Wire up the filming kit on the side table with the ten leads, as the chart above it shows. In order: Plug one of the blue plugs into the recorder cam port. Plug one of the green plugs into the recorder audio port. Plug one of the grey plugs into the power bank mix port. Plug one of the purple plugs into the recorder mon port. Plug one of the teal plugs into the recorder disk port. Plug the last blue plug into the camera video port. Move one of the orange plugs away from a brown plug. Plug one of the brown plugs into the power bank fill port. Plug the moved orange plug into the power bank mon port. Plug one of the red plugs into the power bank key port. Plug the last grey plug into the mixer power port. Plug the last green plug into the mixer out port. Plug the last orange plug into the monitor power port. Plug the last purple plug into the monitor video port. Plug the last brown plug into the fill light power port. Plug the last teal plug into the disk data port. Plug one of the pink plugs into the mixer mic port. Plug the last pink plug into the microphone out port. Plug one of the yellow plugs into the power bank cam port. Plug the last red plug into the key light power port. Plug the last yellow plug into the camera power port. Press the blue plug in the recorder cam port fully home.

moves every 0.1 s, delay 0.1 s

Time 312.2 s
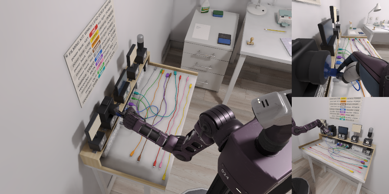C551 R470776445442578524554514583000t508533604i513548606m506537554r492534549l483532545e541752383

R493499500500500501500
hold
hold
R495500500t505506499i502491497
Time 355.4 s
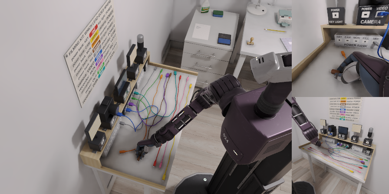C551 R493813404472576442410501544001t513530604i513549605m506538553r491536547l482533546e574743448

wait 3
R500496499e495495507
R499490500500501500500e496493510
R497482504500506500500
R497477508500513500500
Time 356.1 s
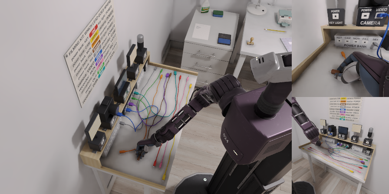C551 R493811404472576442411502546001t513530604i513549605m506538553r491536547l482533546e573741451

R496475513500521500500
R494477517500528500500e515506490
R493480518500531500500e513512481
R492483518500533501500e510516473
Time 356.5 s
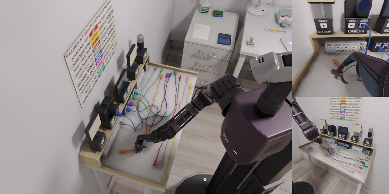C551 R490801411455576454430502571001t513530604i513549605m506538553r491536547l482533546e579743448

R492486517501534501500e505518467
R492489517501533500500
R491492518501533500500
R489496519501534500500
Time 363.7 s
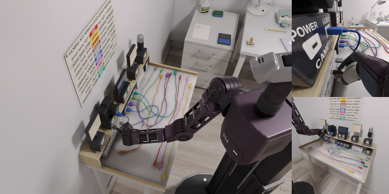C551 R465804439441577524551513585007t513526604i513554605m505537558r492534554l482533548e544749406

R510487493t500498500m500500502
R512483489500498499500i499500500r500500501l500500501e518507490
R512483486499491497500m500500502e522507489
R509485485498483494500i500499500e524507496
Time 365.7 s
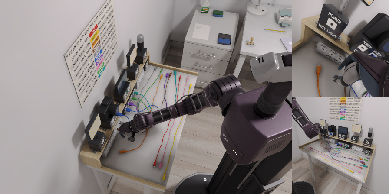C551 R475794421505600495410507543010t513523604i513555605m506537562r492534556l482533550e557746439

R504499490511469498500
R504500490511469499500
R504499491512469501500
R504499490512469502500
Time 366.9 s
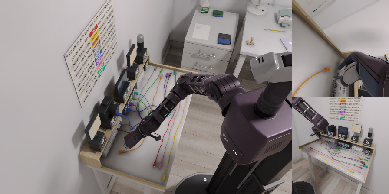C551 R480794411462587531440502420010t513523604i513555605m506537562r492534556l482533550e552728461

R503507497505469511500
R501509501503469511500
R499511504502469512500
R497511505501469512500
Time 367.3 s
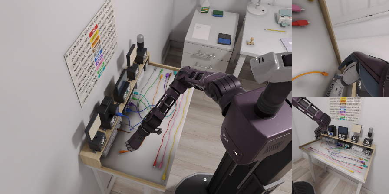C551 R480797411441579517474501403010t513523604i513555605m506537562r492534556l482533550e551724464

R496511505500471511500
R494510505499475509500
R494511503499484505500
R494510501500493502500
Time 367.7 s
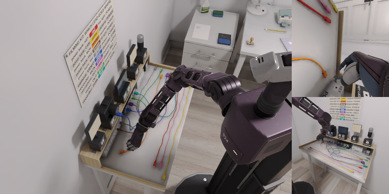C551 R478802412428569490513500401010t513523604i513555605m506537562r492534556l482533550e544722462

R496505499500498501500
R499501499
hold
hold
hold
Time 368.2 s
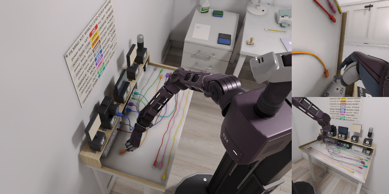C551 R477803412428568489515500401010t513523604i513555605m506537562r492534556l482533550e543723460

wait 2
R495505498500501502500
R490511497500501504500
R488516497501501506500
R491519497501501506500
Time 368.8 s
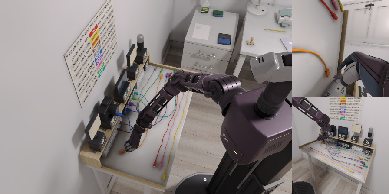C551 R474806412425566489514500401010t513523604i513555605m506537562r492534556l482533550e543728456

R495516498501501504500
R499511499
R501508499
R501507499
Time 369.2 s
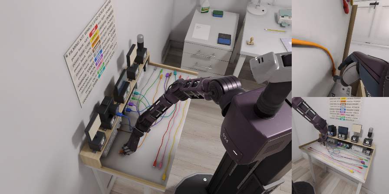C551 R472812411422562490514502401010t513523604i513555605m506537562r492534556l482533550e544733450

R500504499
hold
hold
hold
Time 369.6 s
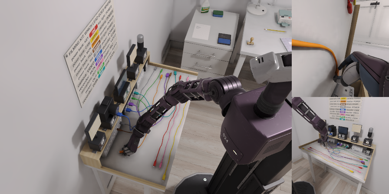C551 R472814411422562491513502401010t513523604i513555605m506537562r492534556l482533550e543734449

hold
R501501500
hold
R500500499
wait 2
Rt500504500i500496500
R500500499499500500500
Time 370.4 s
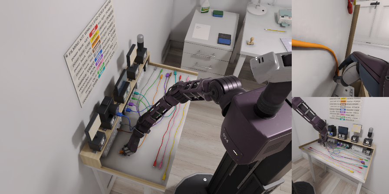C551 R472814411422562491513502401009t513524604i513555605m506537562r492534556l482533550e543734449

Ri501496500
Rt500503500i501495500
Rt500503500i501495500
Rt500504500i501494500
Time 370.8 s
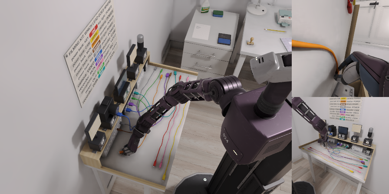C551 R472814411422562490513501401004t513527604i513552606m506537562r492534556l482533550e543735449

Rt500504499i501494498
Rt501512495i502486494m500500498r500500498l500500498
Rt502520492i504479490m500500497
Rt502518493i503482492r500500497l501500498
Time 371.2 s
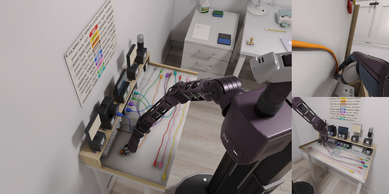C551 R472814411422562490513501401002t513529604i513549605m506537560r492534554l482533548e543735449

Rt502519492i504481491m500500497l501501498
Rr500500498l502498500
hold
hold
Rt502518493
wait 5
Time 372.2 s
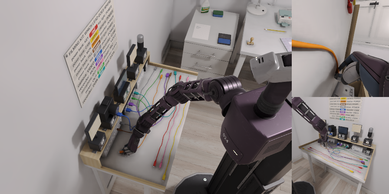C551 R472814411422562490513501401001t513529604i513549605m506537558r492534552l484531548e543735449

hold
R501495500
R501490501500501500500
R502480504500506501500
R504473508500512500500
R506470516500521500500
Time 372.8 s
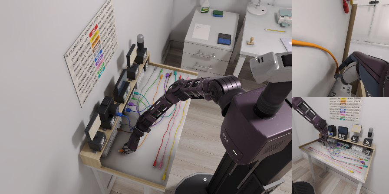C551 R472810412422562493510501401001t513529604i513549605m506537558r492534552l484531548e545732453

R506472523500527500500
R501480526501526501500
R493488524501519501500
R489496516500510500500
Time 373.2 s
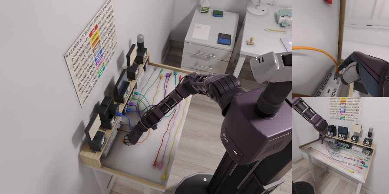C551 R474799422424562518478501402001t513529604i513549605m506537558r492534552l484531548e559731460

R489501507500504500500
R493502502
hold
hold
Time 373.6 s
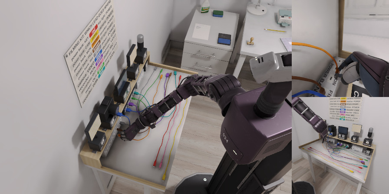C551 R470799427426562525469501405001t513529604i513549605m506537558r492534552l484531548e559733459

hold
R500500499
hold
hold
hold
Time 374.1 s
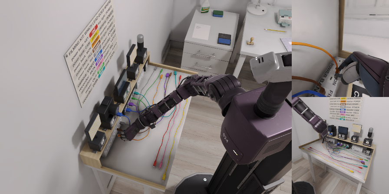C551 R470799427426562525469501405001t513529604i513549605m506537558r492534552l484531548e559733458

hold
R497506500498500500500
R494512501497500500500
R492513502496500500500
R492512502497500500500
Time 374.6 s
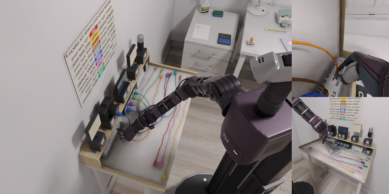C551 R467803427426563523469498405001t513529604i513549605m506537558r492534552l484531548e557734456

R494508502498500500500
R495504501
hold
hold
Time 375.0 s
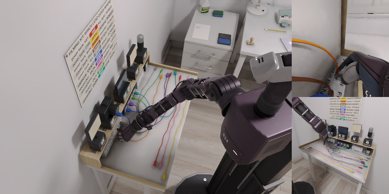C551 R465805428426563522469496405001t513529604i513549605m506537558r492534552l484531548e554735454

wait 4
R500500500
R499500500501501501500
R498499500
R497499500
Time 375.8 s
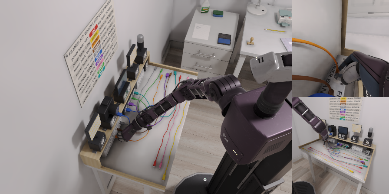C551 R465805428425562523468496405001t513529604i513549605m506537558r492534552l484531548e554735454

R496499501
R497500501
hold
hold
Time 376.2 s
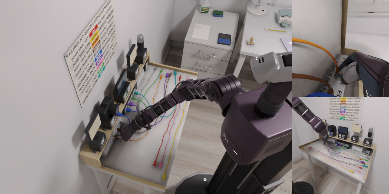C551 R464805429425562523468496405001t513529604i513549605m506537558r492534552l484531548e553735453

hold
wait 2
Rt501511497i502490497m500499504r500500503l499502502
Rt502523491i504479490m500499502r500501501l499501501
Rt504533483i506469482m500500498r500501498l500501499
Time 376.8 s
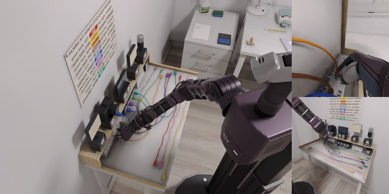C551 R464805429425562523468496405001t513529604i514549605m506536560r492534554l483532549e553735453

Ri506469481m500500497
R498499500501500500500i507468481m500500497l501500498
R497499500502500500500m500500497r500500498l500500498
R497500500503500499500r499500498
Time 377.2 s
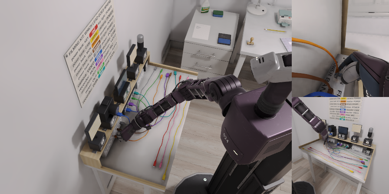C551 R464805429425562523468497405000t513530604i513549605m506537556r492534550l483532546e553735453

R496500500503500499500
Rm500501498r500501498l500501498
R495499501502500500500
hold
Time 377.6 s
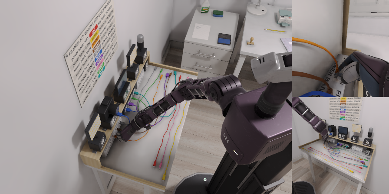C551 R464805429426562525469501405000t514530604i513549605m506538553r492535548l482533544e552735454

hold
Rr499501499l500501499
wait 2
Rt503534480i508466478l500501499
Rt503535479
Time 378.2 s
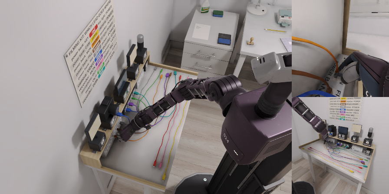C551 R463805429426562525469501405000t514530604i513549605m506538553r491536547l482534543e552734454

Ri508465477
R495500502501499500500t503534480
R494500502i508465477
R494500503501499500500
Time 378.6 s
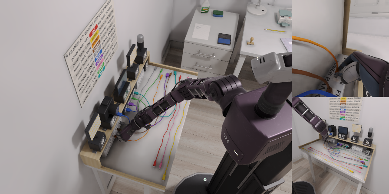C551 R463805429426562525470502405000t514531604i513549605m506538553r491536547l482535542e551734454

R493500503500499500500
R493500503500499500500
hold
hold
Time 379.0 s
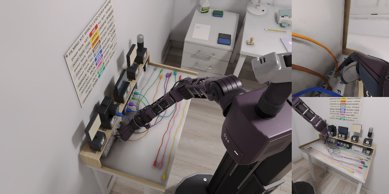C551 R463805429426563523471502404000t514531604i513549605m506538553r491536547l482535542e550733454

hold
R493499502501499500500
R493499503502497500500t503535479i508464476
R492499503502496500500
R492500504502497500500
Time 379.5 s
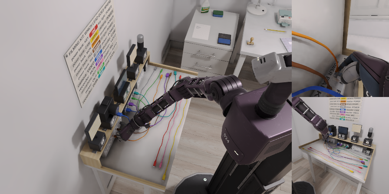C551 R463805429425562522474503403000t515531604i513550605m506538553r491536547l482535542e548732455

R491500504501497500500
R491500504501498500500t501534480
hold
Rt498531482i508461474
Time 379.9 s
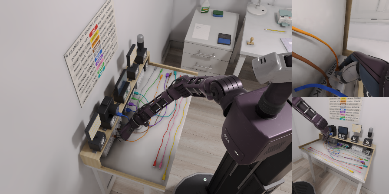C551 R462805429425563519478504403000t517534603i513552605m506538553r491536547l482535542e547731455

Rt497528483i509459473
Rt496526484i509458472
Rt495525485i509457471
hold
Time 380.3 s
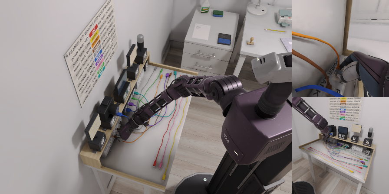C551 R462805429424563519478504402000t518538602i513555606m506538553r491536547l482535542e546730455

Rt495524486
R494500503501499500500t494522487i508459475
R494500504502496500500t493521488i508460476
R494500504502495500500t493520489i508460477
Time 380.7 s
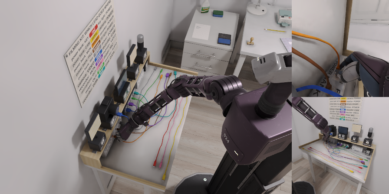C551 R462805429424563518480504402000t518538602i513555606m506538553r491536547l482535542e546730455

R494500505502494500500t492519490i507461477
R494500505502494500500
R494500506502494500500t492519490i507461478
R496500503502495500500t496522489
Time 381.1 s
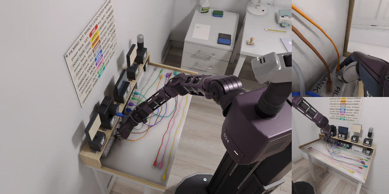C551 R462805431423562512490506401000t513535603i514554605m506538553r491536547l482535542e543728456

Ri506463479
Rt497522489
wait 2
Rt498524487i507460475
hold
R495500502499503500500
R494500501496506501500
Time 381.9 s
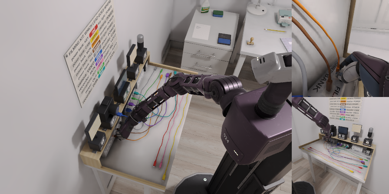C551 R462805431422562511492507401000t513535603i514553605m506538553r491536547l482535542e542727456

R494500501496507502500
R493500501496506502500
R493500502497505501500
R493500502497505501500
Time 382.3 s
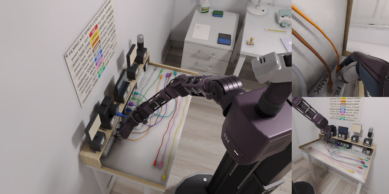C551 R462805431422562513484501401000t512534603i514553605m506538553r491536547l482535542e545730455

hold
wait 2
R494500502t500523489i506463479
R495500501t499520490i505466481
R496500501t499518492i505467483
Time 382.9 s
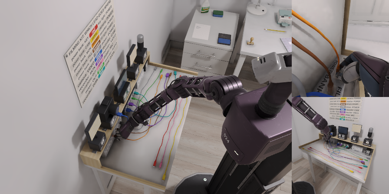C551 R462805430423562514481498402000t511534603i514552605m506538553r491536547l482535542e546731454

R497500501t499518492i504469484
R498500502i504471485
R498500502t500519492i504472486
Ri504473486
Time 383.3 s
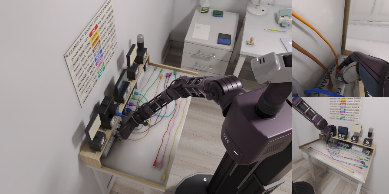C551 R462805430423562514481498402000t510531604i515550605m506538553r491536547l482535542e546731455

Rt501519492
Ri504474487
Rt502519492
hold
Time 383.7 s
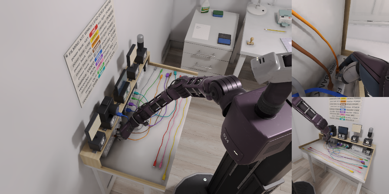C551 R462805430423562514481498402000t510531604i514550605m506538553r491536547l482535542e546731455

hold
Rl501499502
hold
Rl501499502
Rl501498502
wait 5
R497500501499502501500
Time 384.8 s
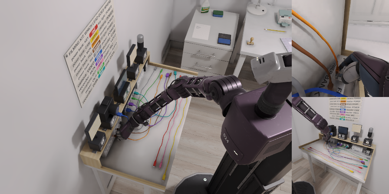C551 R462805430423562514481498402000t510531604i514550605m506538553r491536547l482532545e546731455

R497500500498504501500
R496500499497506501500
R496500499497506501500
R496500499498505501500
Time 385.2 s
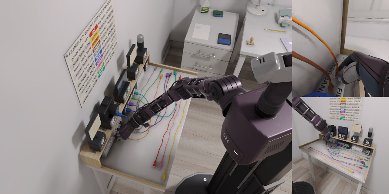C551 R462805430423561517474494404001t510529604i514548605m506538553r491536547l482532545e549733453

R495500499498505501500
hold
hold
hold
